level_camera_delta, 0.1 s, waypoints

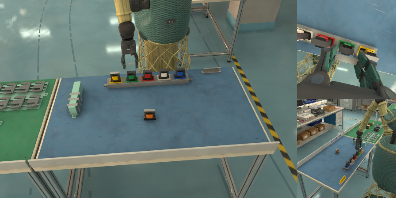R -141 876 1197, 0 100 -1, -100 0 -6, 59. Base. Camera 1027, -3 70 71, 100 4 0

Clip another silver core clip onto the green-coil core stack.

R500527500500502500490 B500500500
